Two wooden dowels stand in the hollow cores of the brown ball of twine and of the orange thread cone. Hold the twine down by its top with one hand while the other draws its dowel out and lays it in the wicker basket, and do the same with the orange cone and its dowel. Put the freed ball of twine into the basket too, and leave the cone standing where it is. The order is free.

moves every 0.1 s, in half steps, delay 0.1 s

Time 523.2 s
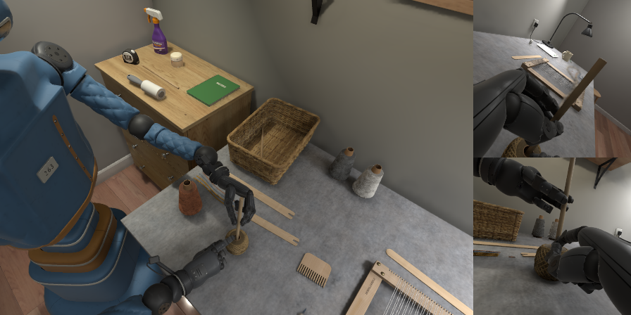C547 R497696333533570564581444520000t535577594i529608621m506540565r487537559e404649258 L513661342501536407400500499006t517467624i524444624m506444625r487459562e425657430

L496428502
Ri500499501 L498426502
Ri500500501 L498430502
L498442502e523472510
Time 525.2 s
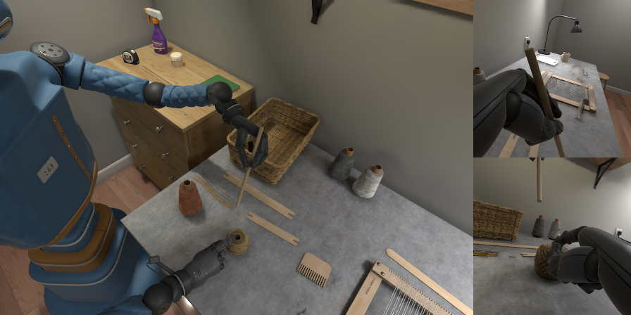C547 R498696333533570564581444520000t535577594i530610621m506540565r487537559e404649258 L520630372495568427402512518003t517465623i524447624m506444624r487459562e439631452

L520478586531514487500
L520484584531514487500
L520490582531514487500
L522494583533514487500
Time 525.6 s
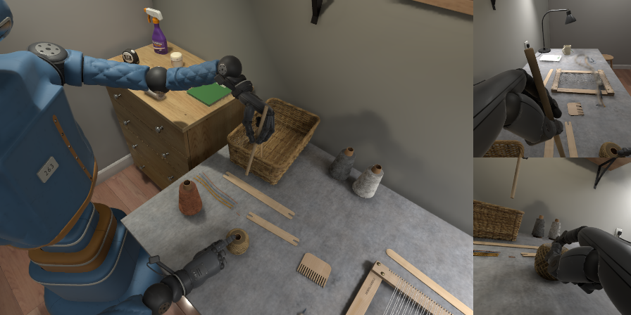C547 R498696333533570564581444520000t535577594i530610621m506540565r487537559e404649258 L525627392495584446407516532003t517465623i524447624m506444624r487459562e440621458

L522498583533514487500
Ri500498500 L522500583531512487500
L520500580531512487500
L520500580532514485500
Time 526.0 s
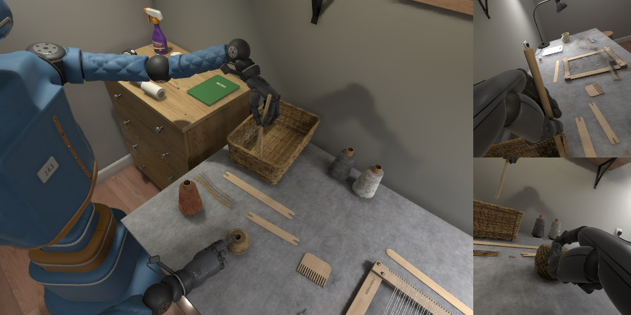C547 R498696333533570564581444520000t535577594i530610620m506540565r487537559e404649258 L531628411499595468412515545003t517465623i524447624m506444624r487459562e442613460

L520500580532514485500
Ri500498501 L520502580531514487500
L519506576531514487500
L515516570531512489500
